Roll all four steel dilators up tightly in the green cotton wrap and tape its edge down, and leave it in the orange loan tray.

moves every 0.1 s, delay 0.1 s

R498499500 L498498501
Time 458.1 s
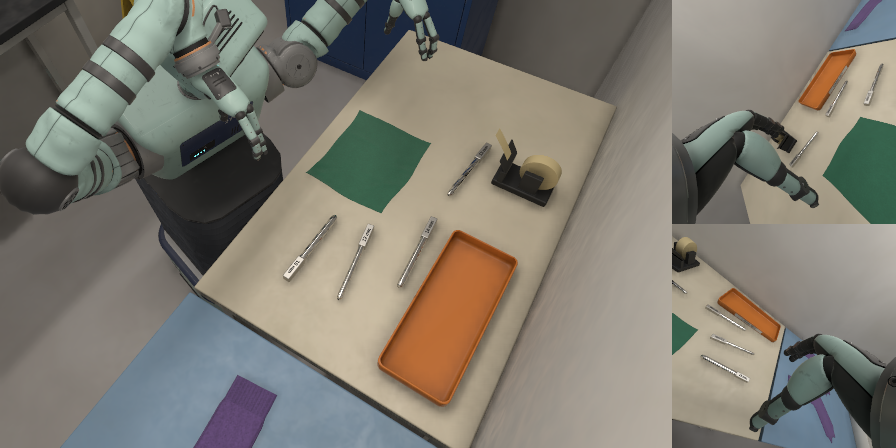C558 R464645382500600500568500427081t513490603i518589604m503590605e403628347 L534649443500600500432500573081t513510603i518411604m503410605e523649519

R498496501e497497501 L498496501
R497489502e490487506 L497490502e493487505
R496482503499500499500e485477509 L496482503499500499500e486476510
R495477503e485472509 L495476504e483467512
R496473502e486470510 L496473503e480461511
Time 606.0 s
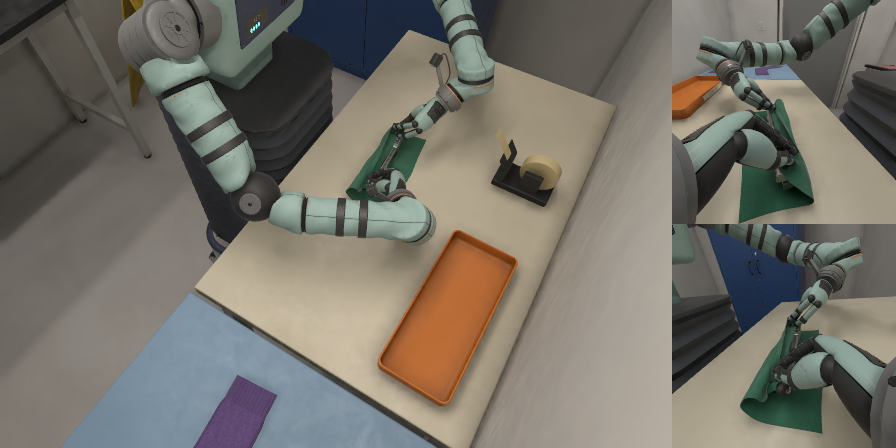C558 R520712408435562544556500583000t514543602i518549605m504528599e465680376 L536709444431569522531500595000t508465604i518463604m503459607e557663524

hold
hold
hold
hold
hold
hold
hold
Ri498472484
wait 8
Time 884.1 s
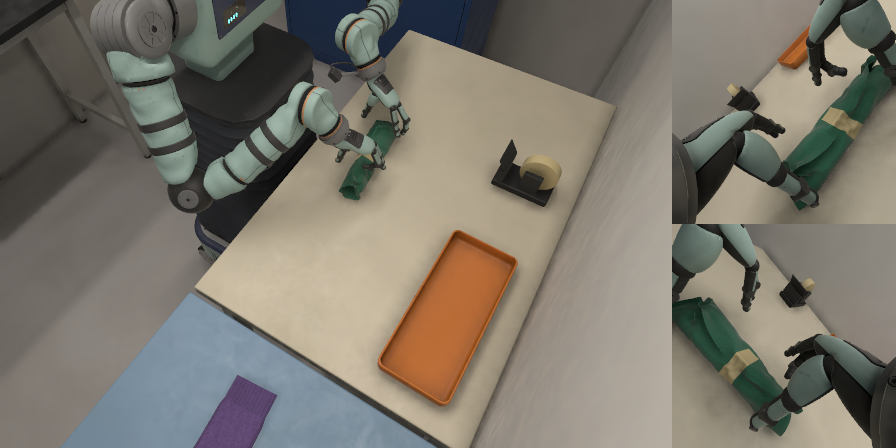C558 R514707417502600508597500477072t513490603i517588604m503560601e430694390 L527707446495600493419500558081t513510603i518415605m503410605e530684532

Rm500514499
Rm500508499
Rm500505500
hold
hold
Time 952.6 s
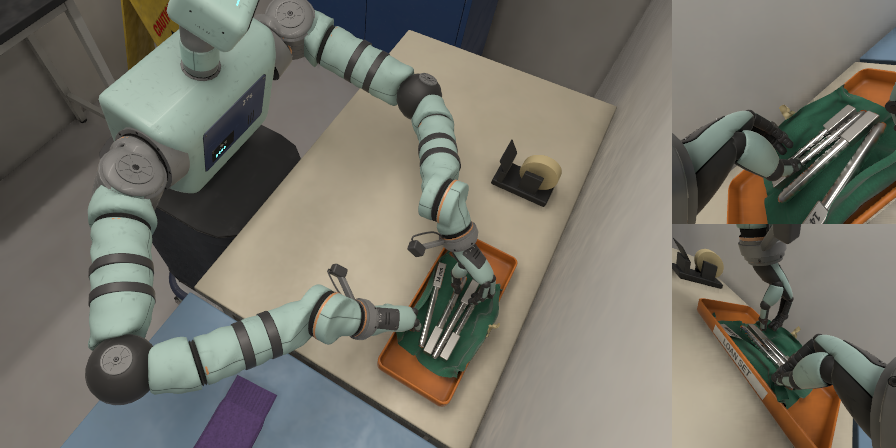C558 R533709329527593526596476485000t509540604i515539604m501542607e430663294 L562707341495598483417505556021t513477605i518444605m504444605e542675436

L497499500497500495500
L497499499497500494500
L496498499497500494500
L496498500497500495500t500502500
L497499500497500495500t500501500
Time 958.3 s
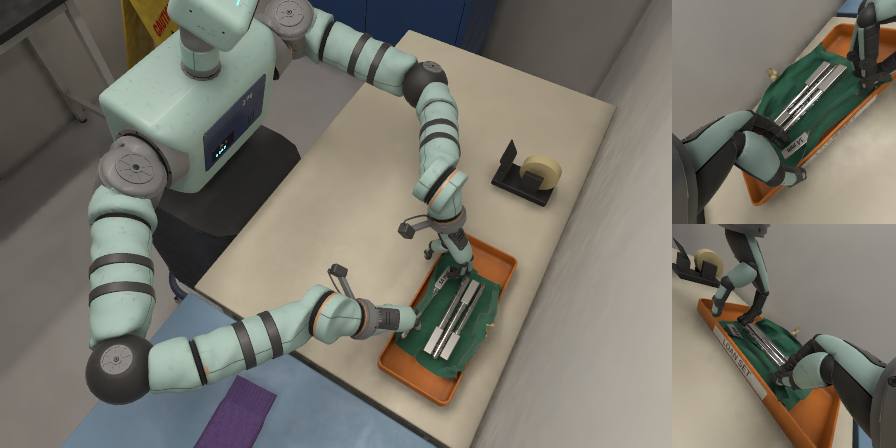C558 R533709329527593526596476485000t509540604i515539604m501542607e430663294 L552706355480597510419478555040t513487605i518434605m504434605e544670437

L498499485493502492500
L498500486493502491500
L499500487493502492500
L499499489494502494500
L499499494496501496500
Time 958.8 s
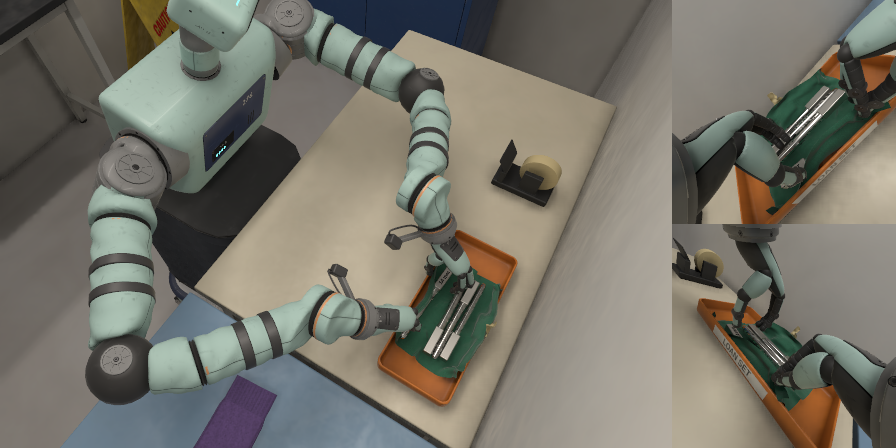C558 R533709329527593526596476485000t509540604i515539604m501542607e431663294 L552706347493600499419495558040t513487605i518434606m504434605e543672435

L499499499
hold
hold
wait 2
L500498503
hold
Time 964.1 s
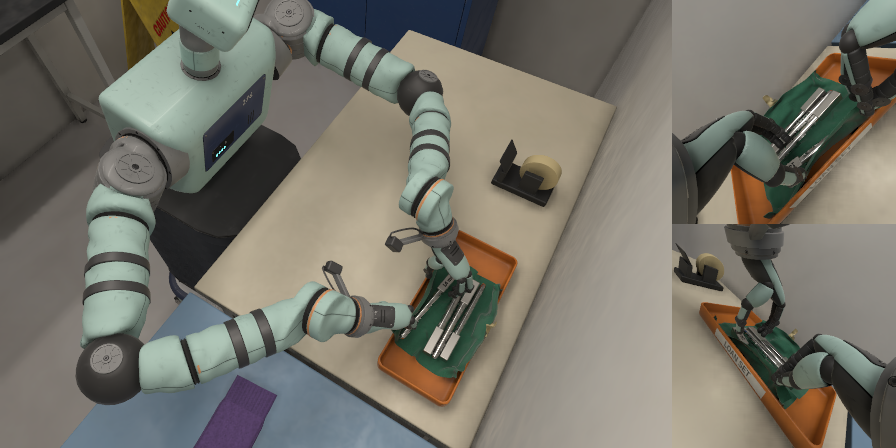C558 R531707329527593526596476485000t509540604i515539604m501542607e428661294 L551706346491600501421492561040t513487605i518434605m504434605e542672434

L499499498497502497500
hold
hold
L499499501t500497500i500503500m500503500
L499500500501500501500t500495500i500505500m500509500
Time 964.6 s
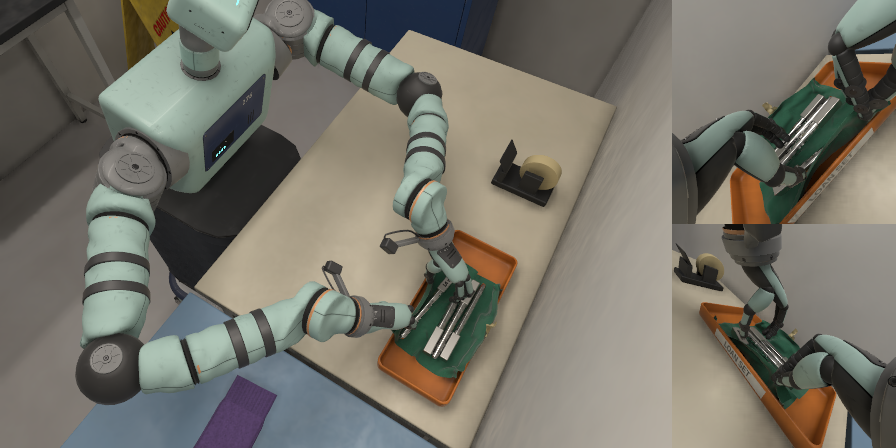C558 R531707329527593526596476485000t509540604i515539604m501542607e428661294 L551707344497600496423500563040t513487605i518434605m504434605e542673435

L499500500502501502500i500505500m500508500
Lt500496500i500505500
L499499500501500501500t500496500i500505500m500504500
L499500500501500501500t500496500i500505500
L500500501502500501500t500499500i500501500m500501500
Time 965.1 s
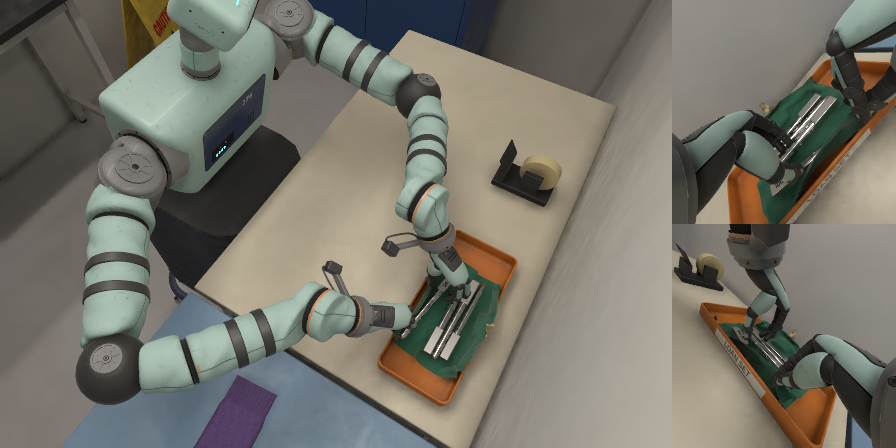C558 R531707329527593526596476485000t509540604i515539604m501542607e428661294 L551708343494600499423496564026t513481605i518442605m504443605e541673433

L500500501502501501500t500492498i499506499m500503499
L499500500501501502500t500498500i500501500m500501500
L499501500501500502500t500494499i500504499m500502499
L499504501501500501500t500501500i500498500m500499500
L499508501t500501500
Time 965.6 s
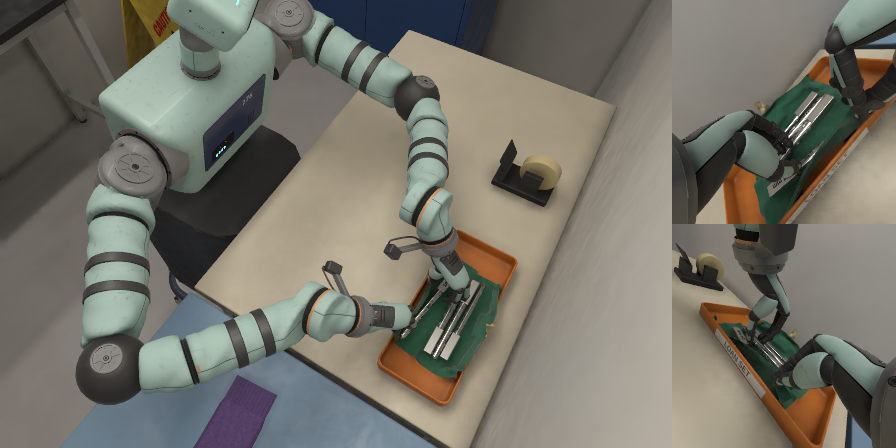C558 R531707329527593526596476485000t509540604i515539604m501542607e428661294 L551709342491600502424492564017t513475604i518446605m504445605e540673431

L499510501
L499509502
L498507503
L497506504
L497506504
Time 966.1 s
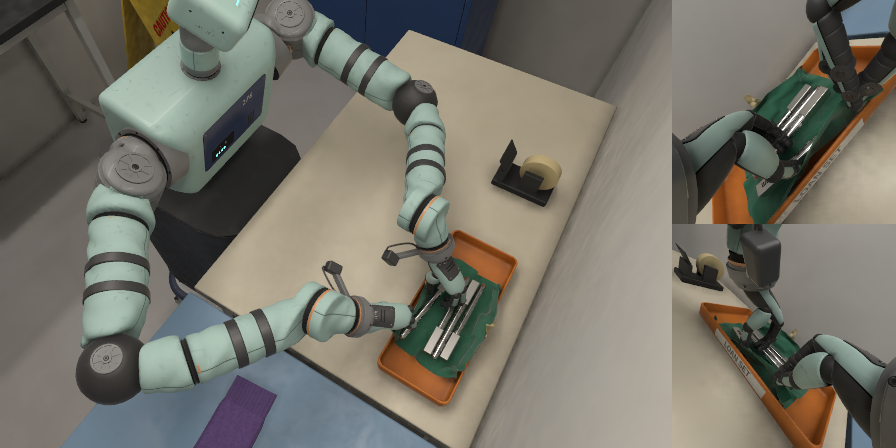C558 R531707329527593526596476485000t509540604i515539604m501542607e428661294 L550714343491600502424492564020t513477604i518444605m504444605e540676432

L498506503
L499506502m500499501
hold
hold
Lm499496502
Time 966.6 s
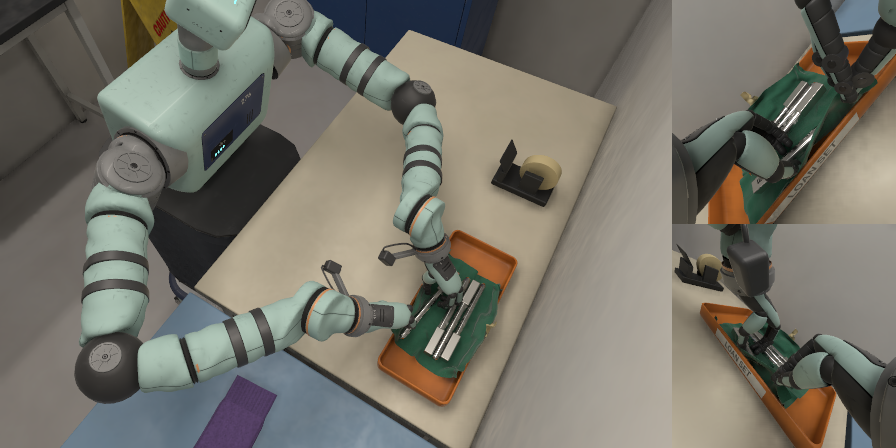C558 R531707329527593526596476485000t509540604i515539604m501542607e429661294 L550716343492600502424492564018t513476604i518444605m504446605e540677432

hold
Lt500499500i500501500m500499501
L499499502498500498500t500496500i500502500m500501500
L499500502497500496500t501488497i500507498m500504499
L499500503496500495500t502481493i500512496m500507497
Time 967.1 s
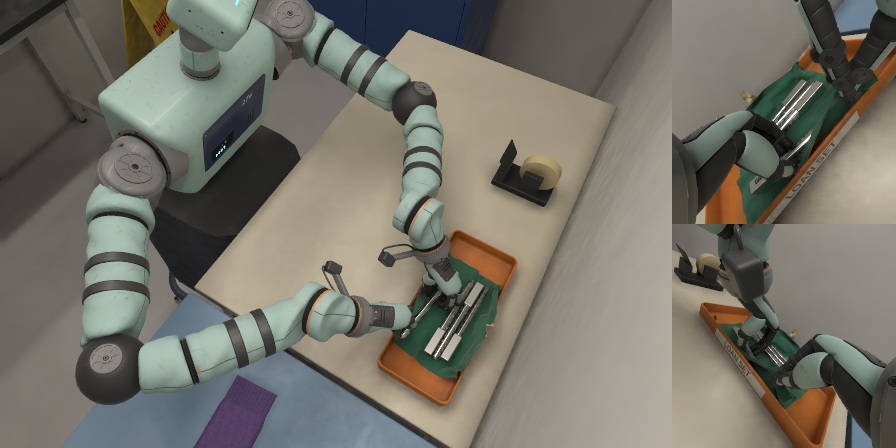C558 R531707329527593526596476485000t509540604i515539604m501542607e428661294 L550717343494600500424495565016t513474604i517446605m503447605e540678433

L498500503496500495500t501484494i500510497m500506498
L498499502497500497500t500493498i500504499m500503499
Lt499500500i499500500m500501500
L499499501t500501500
Lt500501500m500501500
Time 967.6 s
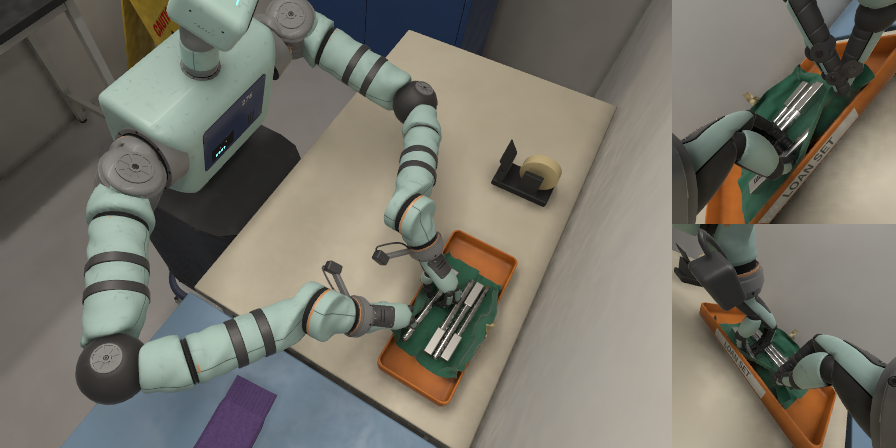C558 R531707329527593526596476485000t509540604i515539604m501542607e428661294 L550717343499600496424502565011t513471603i517447604m503448604e541679435

hold
Lt500498500i500502500
Lt501488496i500508498m501505499
Lt502477490i500515494m501509497
Lt503472486i500519492m501511496
L500498501
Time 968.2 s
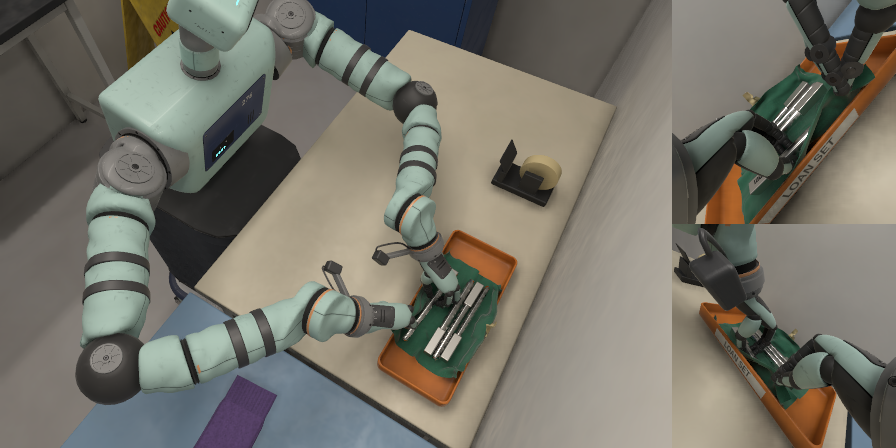C558 R531707329527593526596476485000t509540604i515539604m501542607e428661294 L550717343499600496424502565009t513470603i517448604m504449605e541679435

L500494501
L500489501t503472486i497518492m500511495
L501484500500499500500m500512495
L503482500500498500500
L504481499501497499500
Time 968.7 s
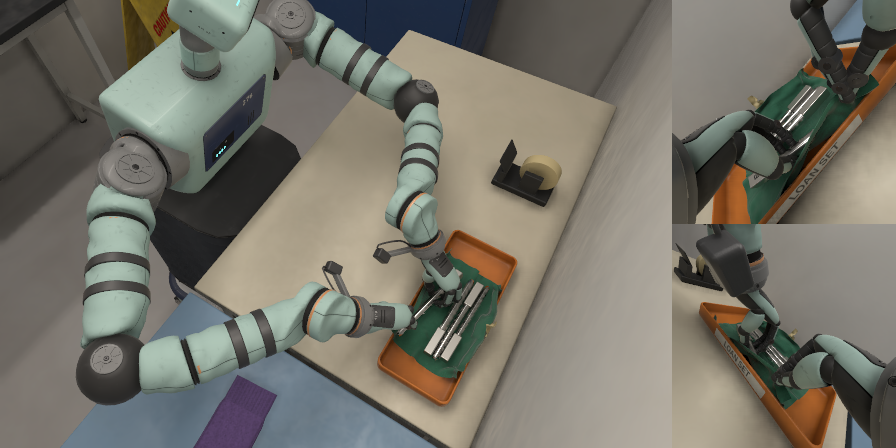C558 R531707329527593526596476485000t509540604i515539604m501542607e428661294 L550713343499600496423502564008t513471604i524452604m504450605e541677434

L504481498501496499500t504470485i492514494
L502488499
hold
Lt506472486i498517492
Lt505473487m500510496
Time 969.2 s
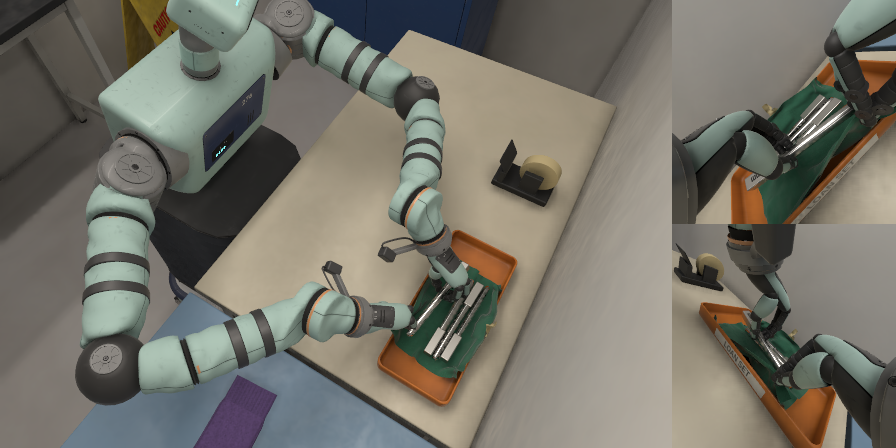C558 R531707329527593526596476485000t509540604i515539604m501542607e428661294 L552708342500600497420502561008t511470603i517450604m504450605e540674432

L500497501
L506497498500499499500
L512497494501497499500t504474488m500509496
L514498492501497499500t504475488m501508496
L514499492501498499500i501517492
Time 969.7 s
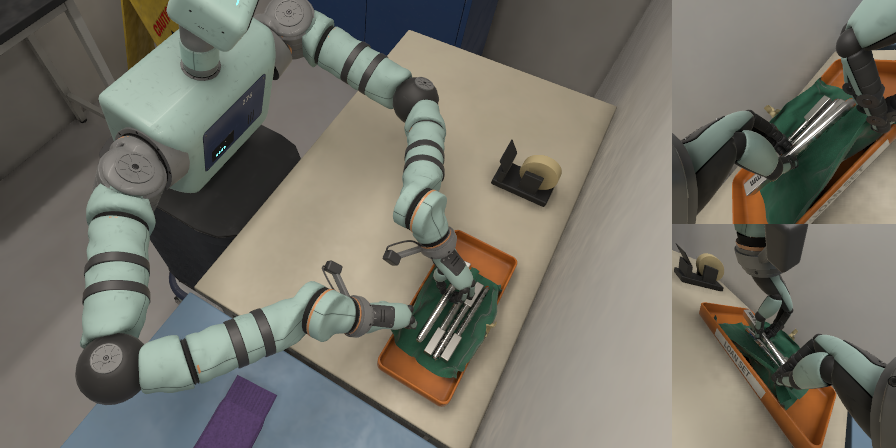C558 R531707329527593526596476485000t509540604i515539604m501542607e428661294 L555707340501600498419502559008t511471604i516450604m503450605e539673430

L513500493t503475489
R499498502 L512501494500499499500t503476489i499516493
L507500497i496510496m500510496
L502498500
L500497502499500500500i499513494
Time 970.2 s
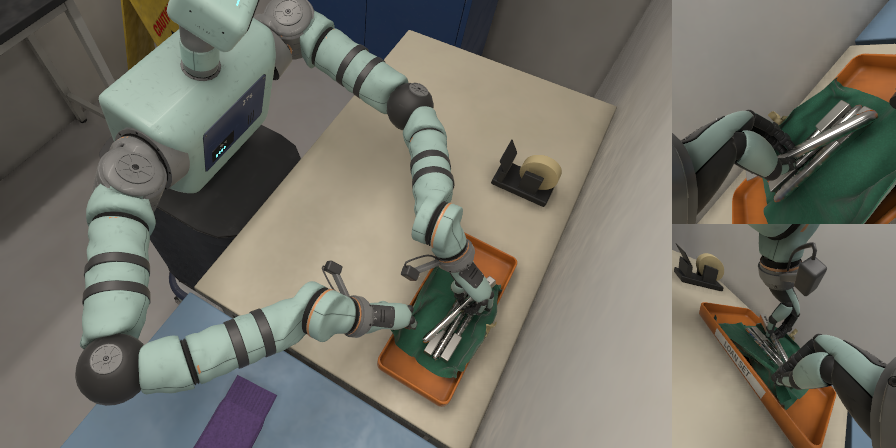C558 R531707329527593526596476485000t509540604i515539604m501542607e428661294 L562709336502600500418502557008t508471603i518452604m504449605e536671425

L499498502
hold
L499498502499498500500
L499498502498495501500
L499498502498494501500
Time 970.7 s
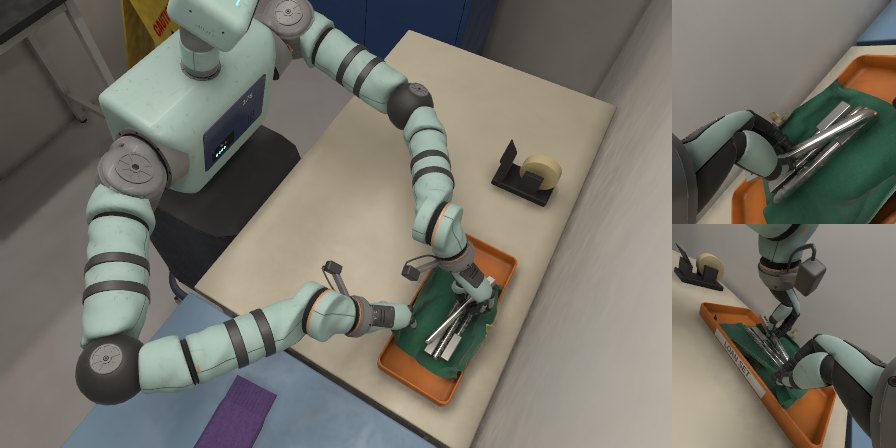C558 R531707329527593526596476485000t509540604i515539604m501542607e428661294 L562709336502600498417502556008t508471603i517452604m504449606e536672425

L499497502498494501500
L499497502498494501500
L500498502498494501500
L500498502498495501500t508476490m500511495
L499498502498495501500
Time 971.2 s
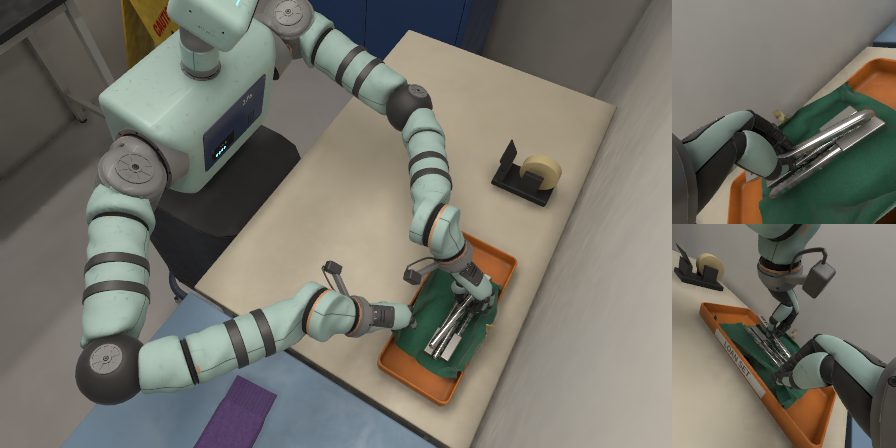C558 R531707329527593526596476485000t509540604i515539604m501542607e428661294 L562709336500600495411502546008t508471603i517452604m504449606e536672424

L499498502498495501500
L500498502499496501500
L500498502499496501500
L499499502499497501500t505476490m500509496
L499501502499498500500
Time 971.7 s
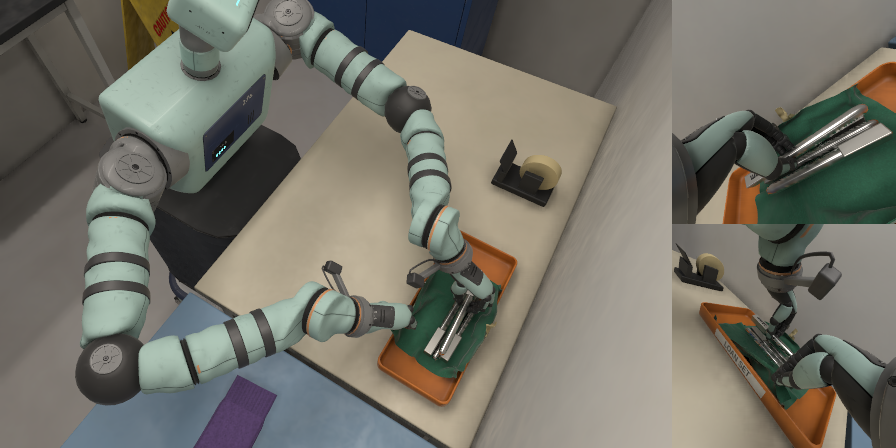C558 R531707329527593526596476485000t509540604i515539604m501542607e428661294 L562709336498600492408502538008t509471604i517452604m504450605e535672424

L499503502499499500500i500513494m500508496
L499502502
Lt505477490i500512494
Li499510495
hold
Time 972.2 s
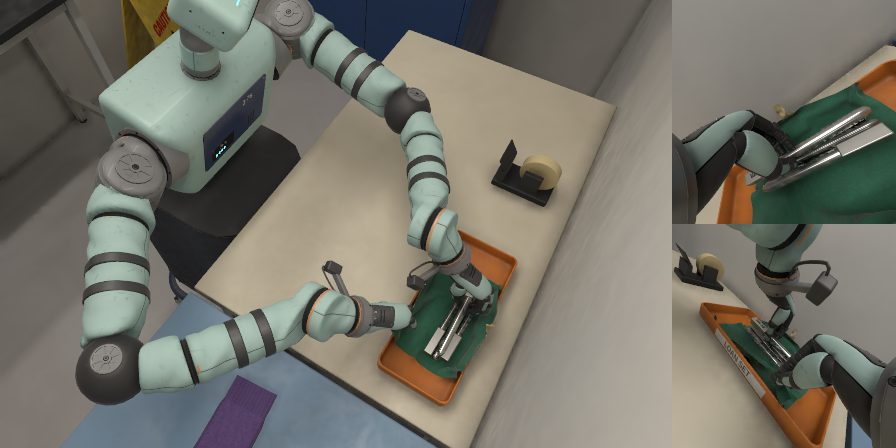C558 R531707329527593526596476485000t509540604i515539604m501542607e428661294 L562711336498600491407502536008t509471604i519452604m503449605e535674424

Lt506475489i498511496m500509496
L500498501499501500500t506473488i498512495m500510496
L501499501499503500500t506472487i497514494m500511495
L501500501499503500500i497514494
L500501501499502500500t505474488m501510496
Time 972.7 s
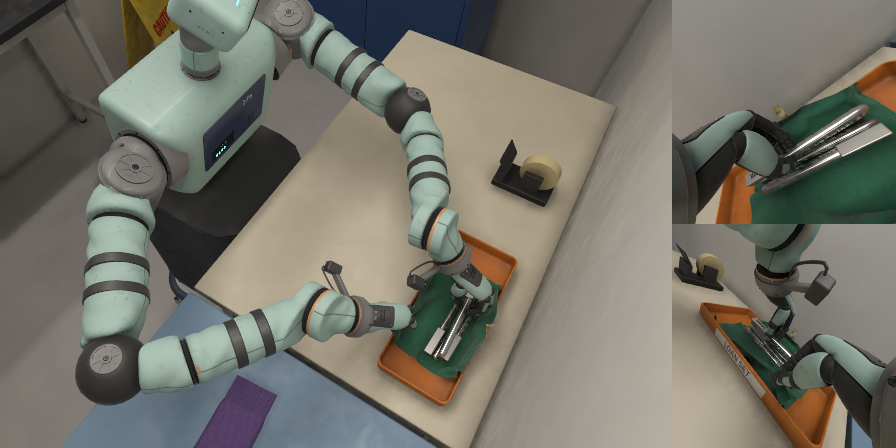C558 R531707329527593526596476485000t509540604i515539604m501542607e428661294 L562711336498600490408502538008t509471604i520451604m503449605e536674425

L500501502500501500500t505475489i499516493
L500501502
L499501501t505476490i498514494
L499501501i496508497
Lt506477491i496507498
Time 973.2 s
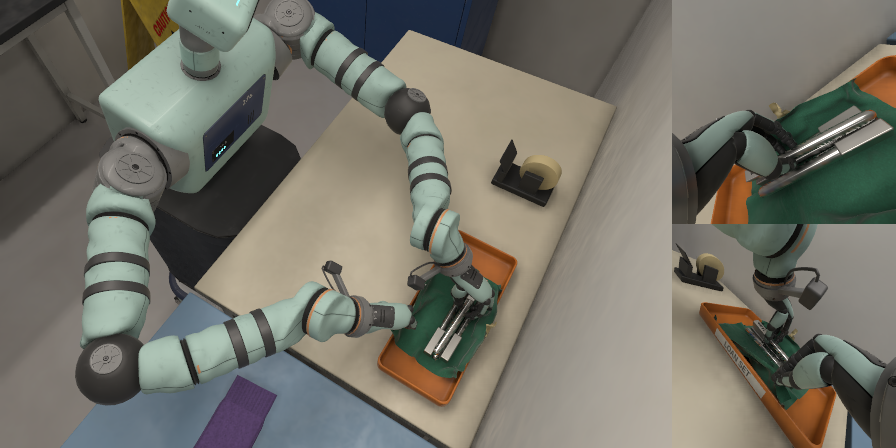C558 R531707329527593526596476485000t509540604i515539604m501542607e428661294 L562713336498599490408502540007t509471604i522453604m503449606e535675425

L499500502t506478491i497509496
Lt505480492i498511495
Lt505482493m500510496
Lt504486496i499509497m500508497
Lt501495499i500503499m500503499
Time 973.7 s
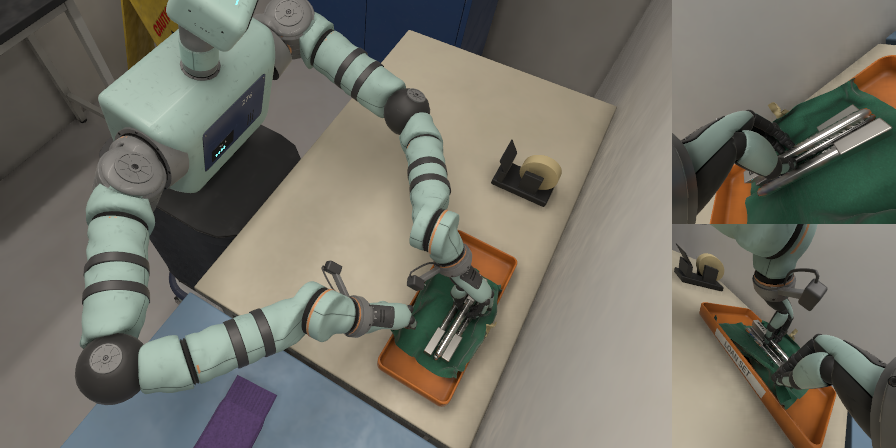C558 R531707329527593526596476485000t509540604i515539604m501542607e428661294 L562713336498599490408502540008t509470604i519451605m502448606e535675425

Lt500500499i500499500m501499500
Lt500500499i500498500m501498500
Lt500501500i500498500m500498500
Lt500502500i500498500m500498500
Lt501506500i500495500m500495499
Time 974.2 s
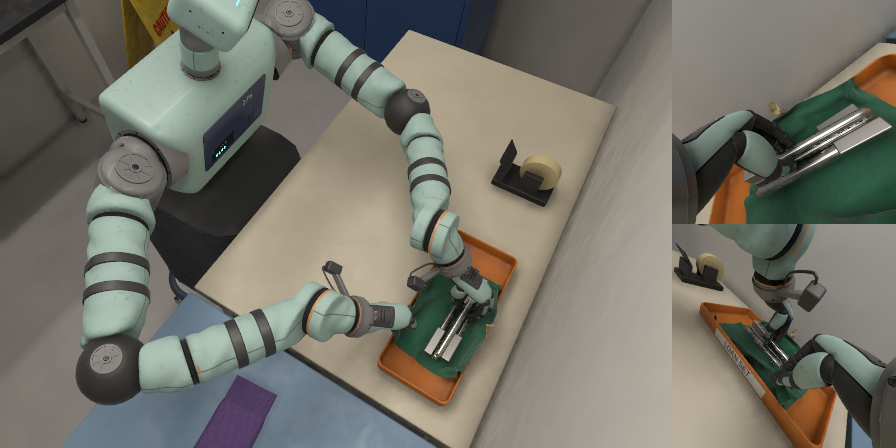C558 R531707329527593526596476485000t509540604i515539604m501542607e428661294 L562713336497599490408502540012t508472603i519448605m503446606e535675425

Lt503506500i499495500
Lt504505501i499497500m501498499
Li499499500
Lt503502501m500502500
L499497502t503501501
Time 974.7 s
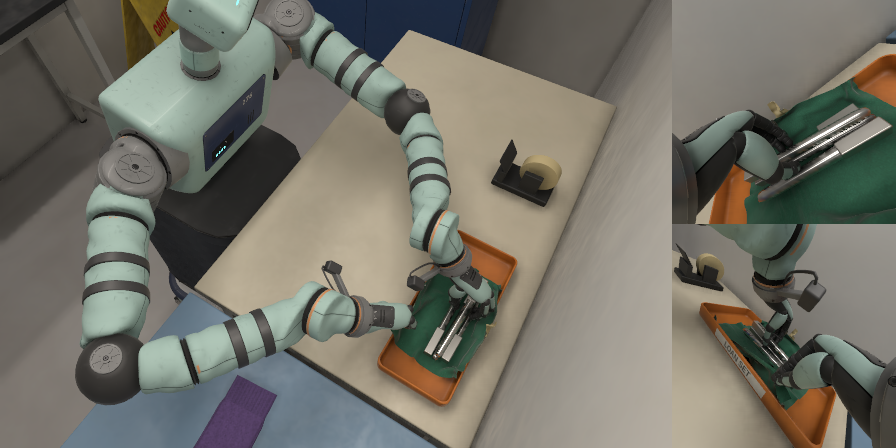C558 R531707329527593526596476485000t509540604i515539604m501542607e428661294 L562713336498599490408502540022t511477604i518444605m503442605e535675425

L499496502m500501500
L500495501t501500500
L500493501t499499500
L499487503500502500500
L499480505500504499500
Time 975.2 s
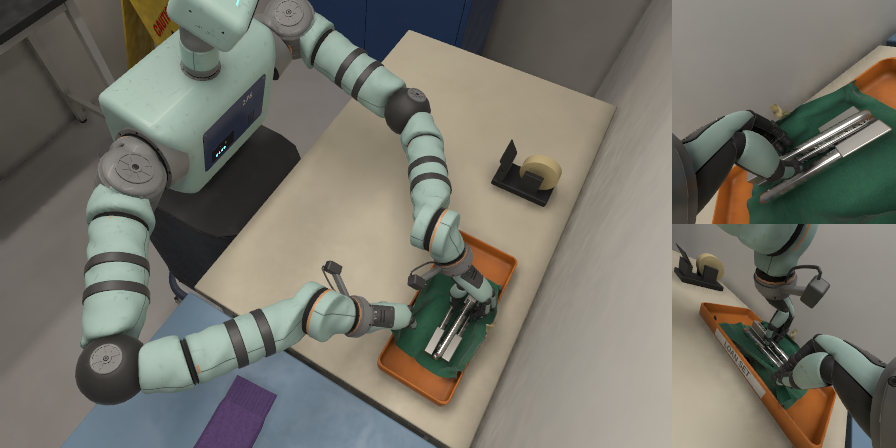C558 R531707329527593526596476485000t509540604i515539604m501542607e428661294 L562711336497599490409502540022t513478605i518444605m504444605e536674425

L497478514500505498500e512492514
L494480524499507497500
L492484534497509496500
L490487540496509495500
L489488542497509495500
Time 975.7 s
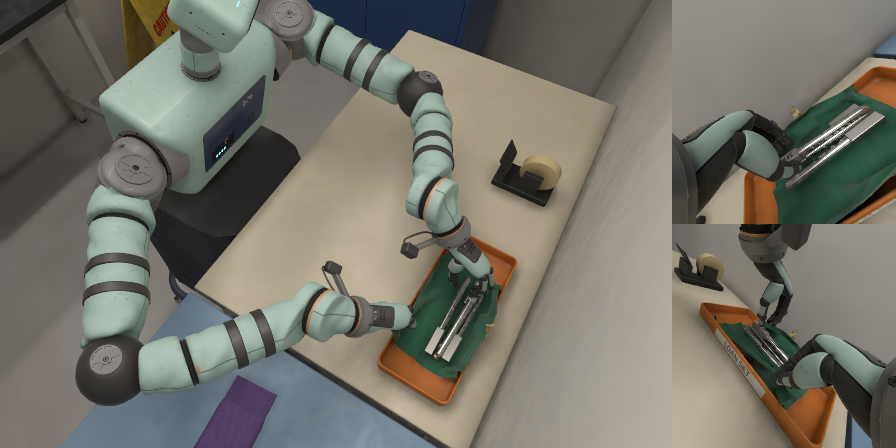C558 R531707329527593526596476485000t509540604i515539604m501542607e428661294 L560702347502599487415509552021t513478605i518444605m504444605e545673442

L489489540498509496500
L490491534498507496500
L493492526498505497500
L496495515499503499500
hold
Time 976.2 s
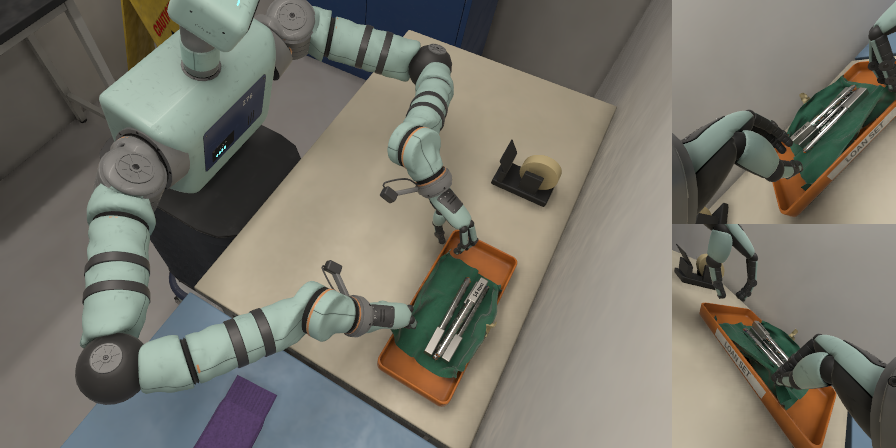C558 R531706329527593526596476485000t509540604i515539604m501542607e428661294 L555697363508598481423518561021t513478605i518444605m504444605e550674457

hold
hold
hold
hold
R502496499499502501500
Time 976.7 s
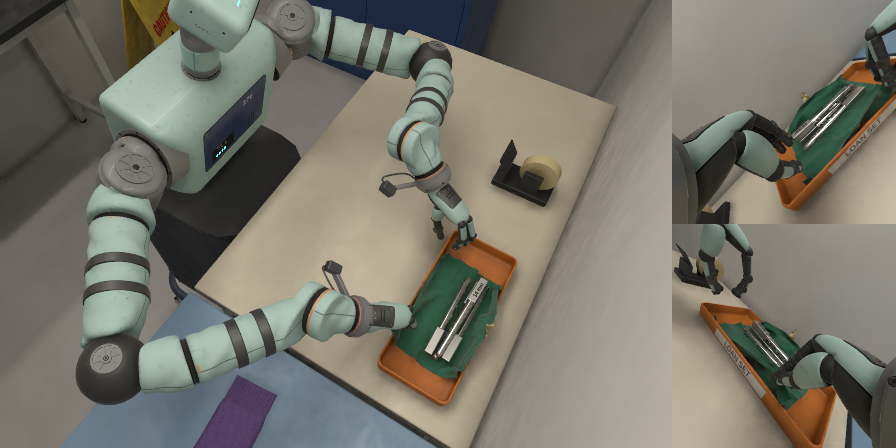C558 R531707329527593526596476485000t509540604i515539604m501542607e428661294 L555697364508598482423518562021t513478605i518444605m504444605e550674459

R505493496498504501500
R506492495497504502500
R505492496497504502500
R505492496497504502500
R506493496498504502500
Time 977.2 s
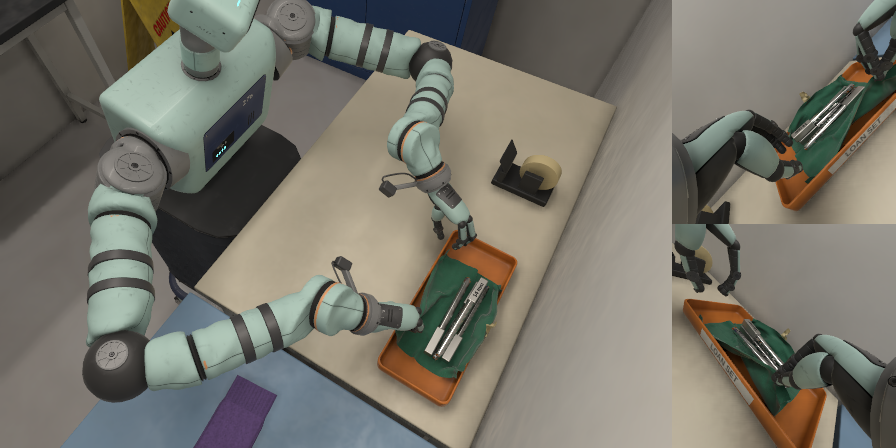C558 R534704326526594521595478479000t509540604i515539604m501542607e431659294 L555697364508598482423518562021t513478605i518444605m504444605e550674459

R506494497498505502500
R506495497497505502500
R506495497497504502500
R506495497497504502500
R507495496497505502500
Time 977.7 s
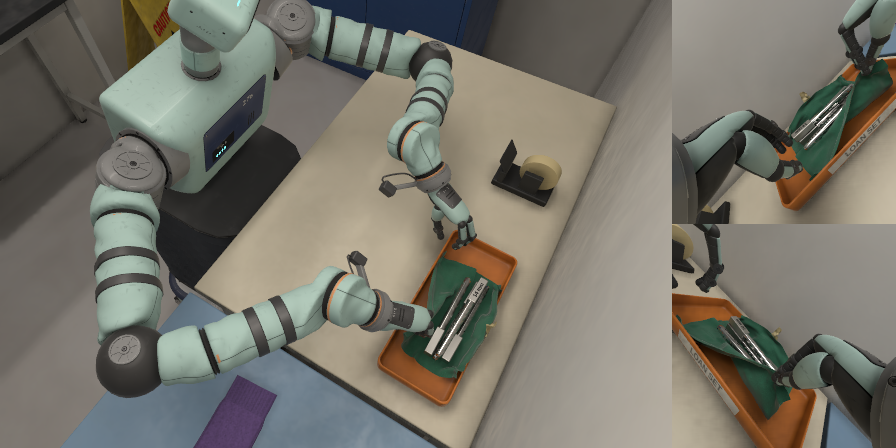C558 R538702324524596514594481473000t509540604i515539604m501542607e436658295 L555697364508598482423518562021t513478605i518444605m504444605e550674459

R509495496497505502500e513495504
R510496495497504502500
R510496495497503501500
R506498497498502500500
R502498499499501500500
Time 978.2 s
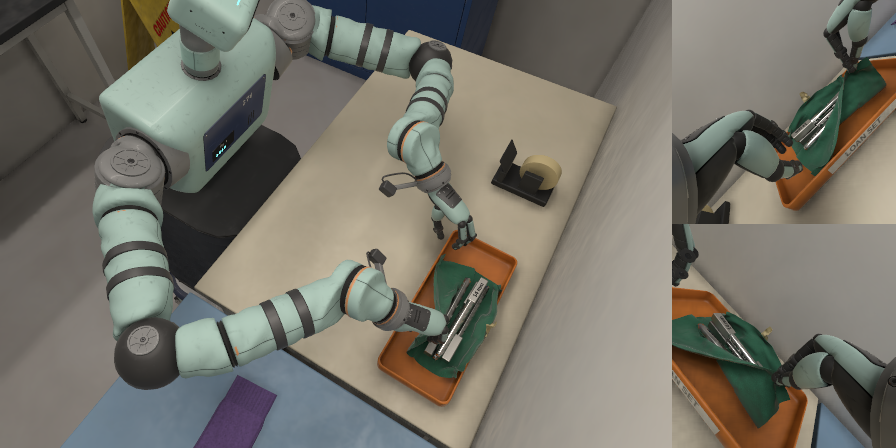C558 R543700321521597508593482467000t509540604i515539604m501542607e442656297 L555697364508598482423518562021t513478605i518444605m504444605e550674459

hold
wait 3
R499498501
R500498501 L499499501t500496500i499502500m500503500
R505498497 L496500500498501497500t500494500i499504500m500505500
R511499493 L492502498496501495500i500504500
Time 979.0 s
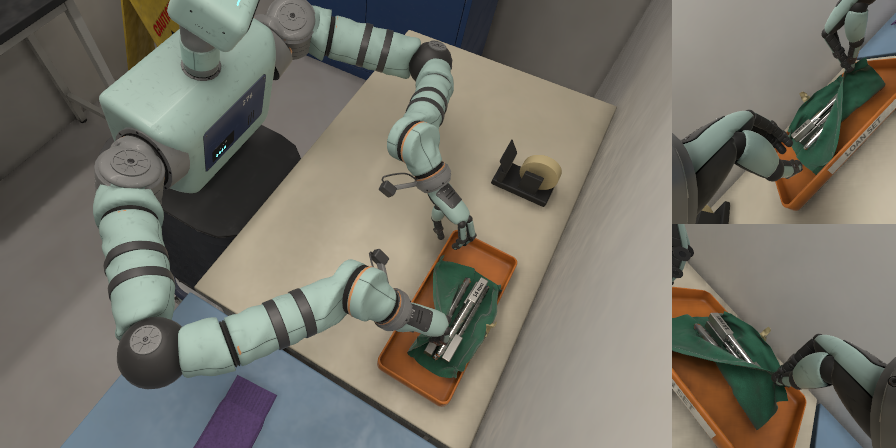C558 R544700320521597507592482466000t509540604i515539604m501542607e443656298 L555697364508598481424518562019t513476605i518444605m504445605e550674459

R513501492500500499500 L491503498495501494500t500494500i500504500m500505500
R513503493499500497500 L491503498494502493500i500504500m500505500
R512505493498501496500 L490502498494502493500i500504500
R510505494498501495500 L490502498495501494500i500501500m500501500
R505503497 L490503498495501494500t500493498i500503499m500502499
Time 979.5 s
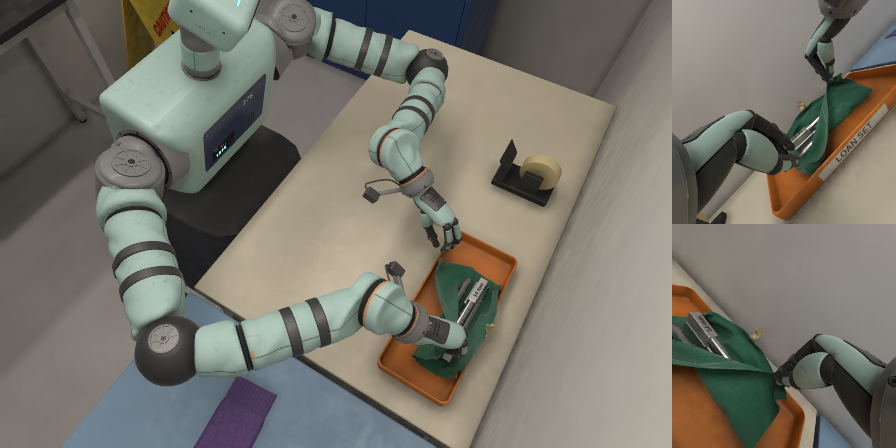C558 R551703316525597506591478466000t509540604i515539604m501542607e447659299 L550699362519594471429533562005t513469605i518451605m504452605e549679459

L490503497494501494500t500499500i500502500m500501500
L490504497494501494500
L491505497495501494500
L492509495496501495500
L493512492497501496500t500501500
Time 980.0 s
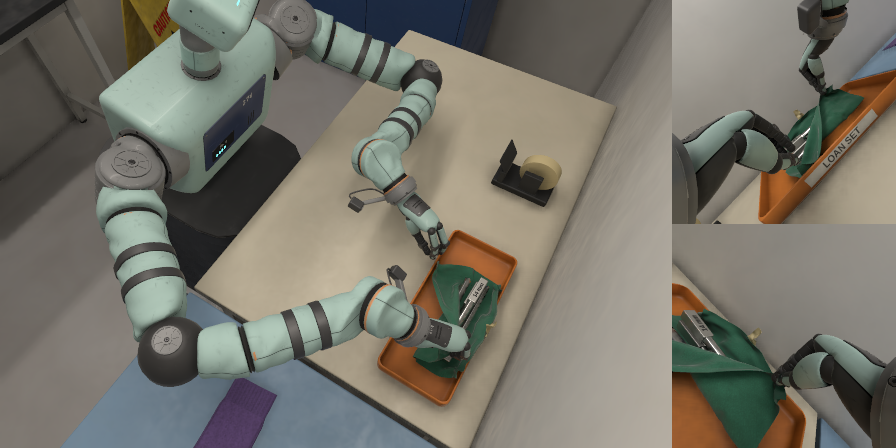C558 R552703315527596505591476466000t509540604i515539604m501542607e447660300 L546702360529588462434547559002t513468605i518453605m504453605e547686459

L495515492e496507494
L497514493
L498508496
hold
hold
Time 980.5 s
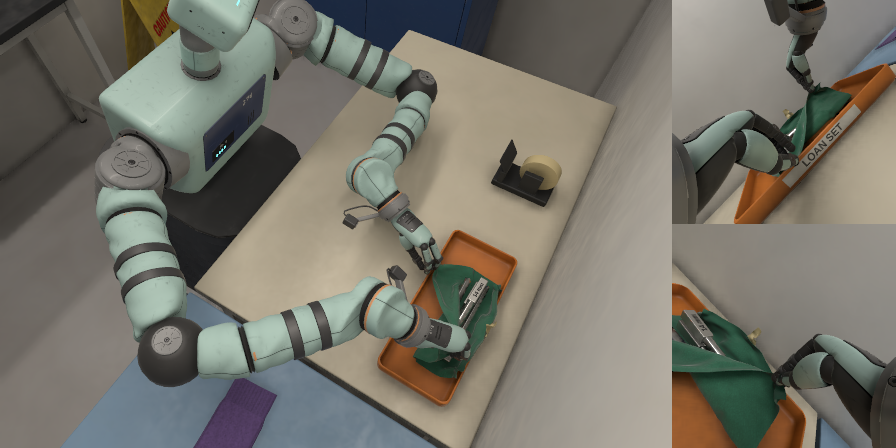C558 R552703315527596505591476466000t509540604i515539604m501542607e447660300 L544709356531586461436550559003t513469605i518453605m504453605e544690456

hold
hold
hold
L499498500
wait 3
L502495502501504500500t500505500i500495500m500494500
L504491504503508501500t500511500i500489500m500489500
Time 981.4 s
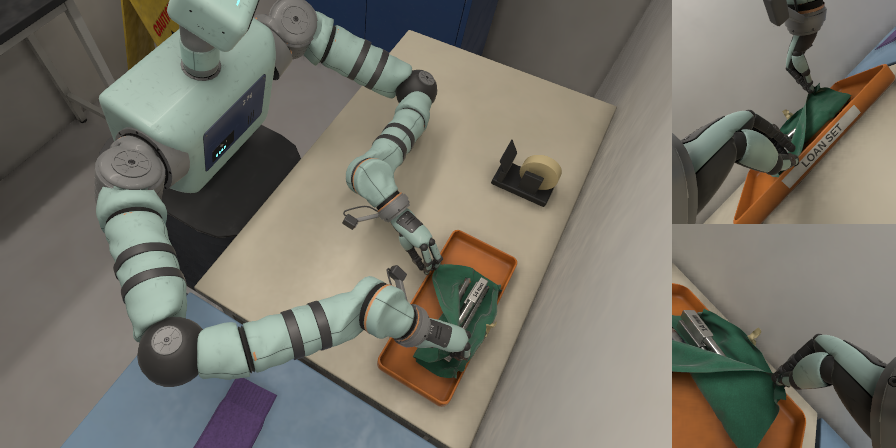C558 R552703315527596505591476466000t509540604i515539604m501542607e447660300 L544709356531587461437550559003t513469605i518453605m504453605e545689457

L505490505505509501500t500512500i500488500m500488500
L505490505505510501500
L505491505505510501500i500496500
L505491504504510500500
L505493504504510500500
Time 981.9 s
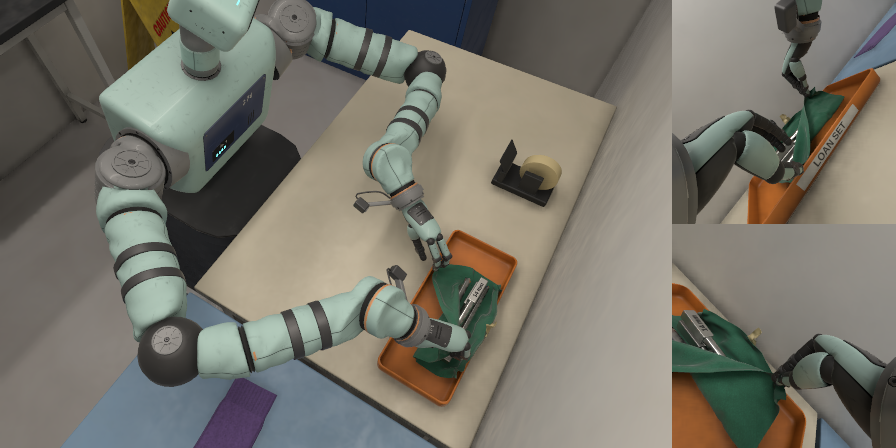C558 R552703315527596505591476466000t509540604i515539604m501542607e447660300 L547705358523590463447544572027t513480605i518441605m504441605e549680462

L504495503504511501500
L504496503503511501500
L505496502503510500500e503484507
L505497502503510500500
L504497502502511500500
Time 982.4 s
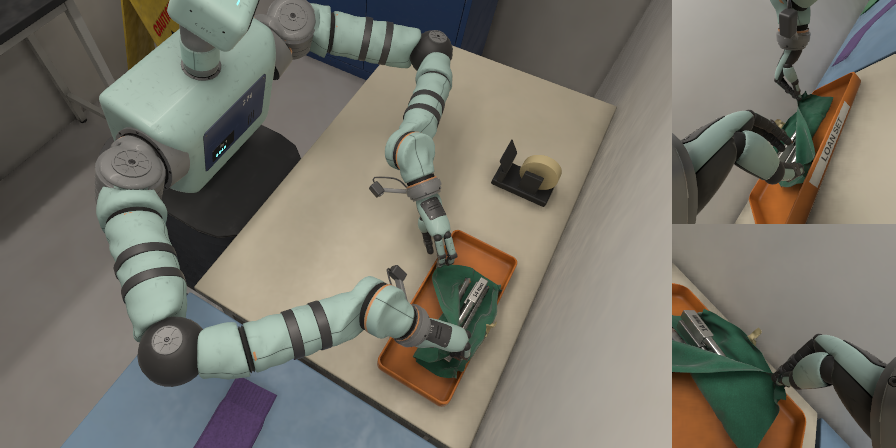C558 R552703315527596505591476466000t509540604i515539604m501542607e447660300 L550703359515593466464537585028t513481605i518440605m504440605e551670467

L504498502502511500500
L505499501502511500500
L504499501502511501500
L504499501502511501500
L504500501502511500500
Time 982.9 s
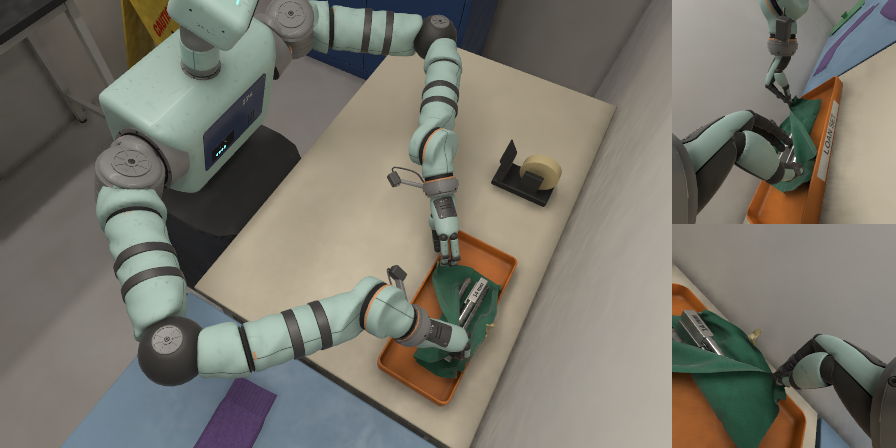C558 R552703315527596505591476466000t509540604i515539604m501542607e447660300 L552703359508594467481534592028t513481605i518440605m504440605e552665469

L504500501502511500500
L504499501502510500500
L504500501502510500500
L504500500502511500500
L504500500501511500500
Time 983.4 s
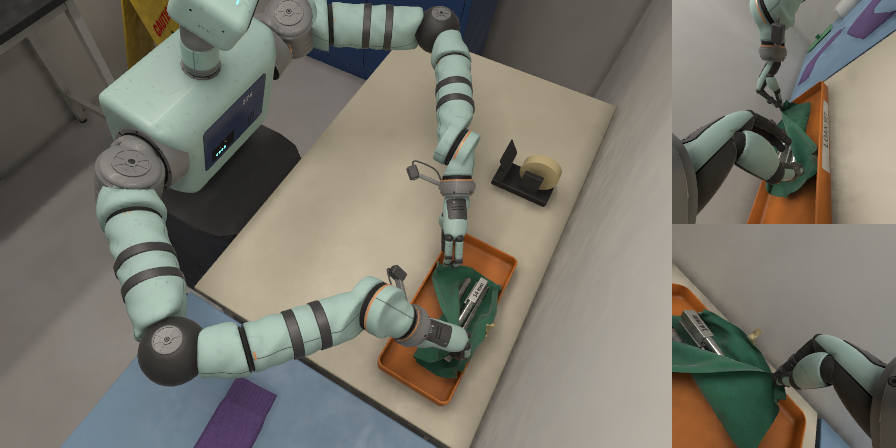C558 R552703315527596505591476466000t509540604i515539604m501542607e447660300 L555704359501595470501530595028t513481605i518440605m504440605e552661467

L503500500501511500500
L503501501502511500500
L503501501501510500500
L502502501501509500500
L502504501501508500500
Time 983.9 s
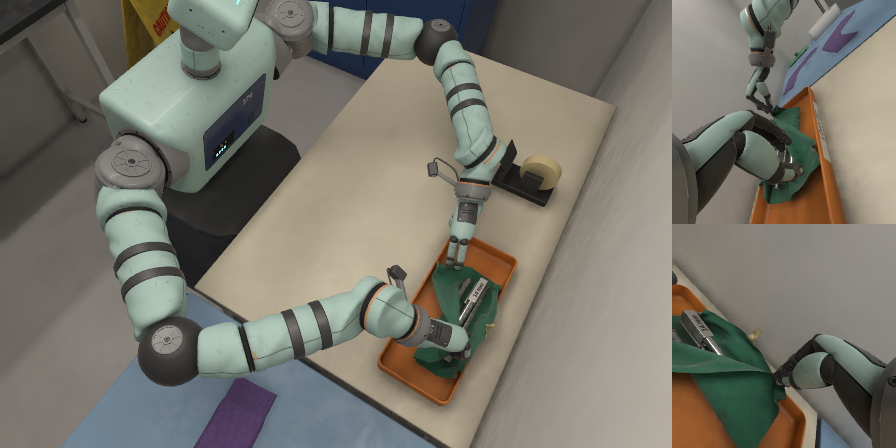C558 R552703315527596505591476466000t509540604i515539604m501542607e447660300 L557705359495596473519528594028t513481605i518440605m504440605e551666465

L502507500501506500500
L500511500
L499513501
L499513501
L499513501
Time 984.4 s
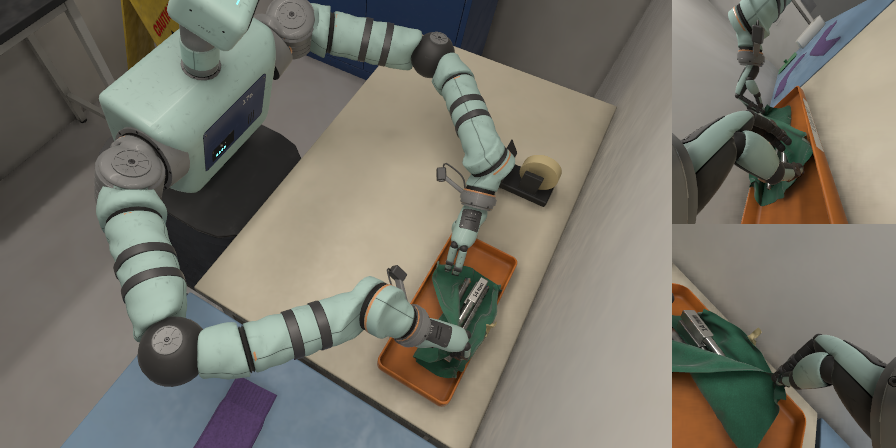C558 R552703315527596505591476466000t509540604i515539604m501542607e447660300 L558711359492596475527527593028t513481605i518440605m504440605e550672462

L499511500
L498509498
L498504496e499501492
L497501496
L497501497
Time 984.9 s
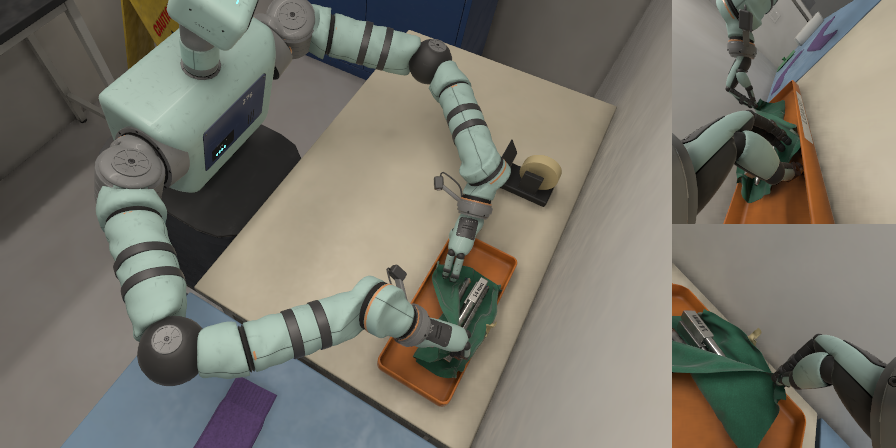C558 R552703315527596505591476466000t509540604i515539604m501542607e447660300 L558716358492596475527527593028t513481605i518440605m504440605e550674460

hold
L499501499
Lt500501500
hold
L499500500
L498499499
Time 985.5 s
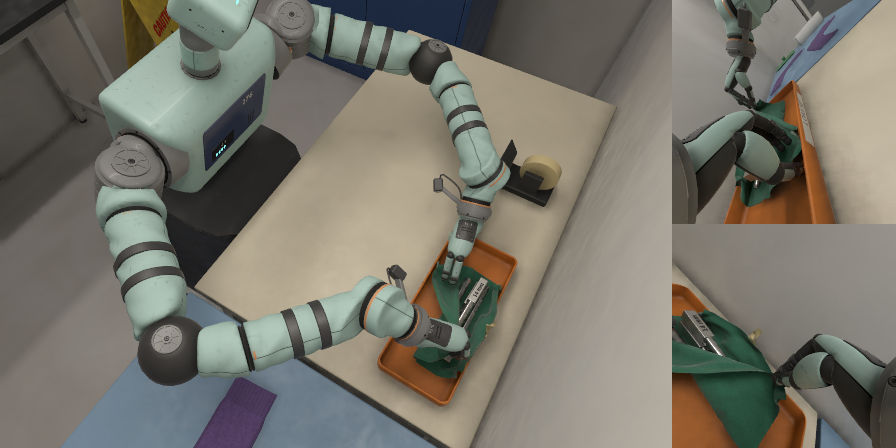C558 R552703315527596505591476466000t509540604i515539604m501542607e447660300 L558716357492596475527526593028t513481604i518440605m504440605e550673459

L498499497
L498499497
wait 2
Lt499501500
hold
Lt500498500i500502500m500503500
Lt500496500i500505500m500505500
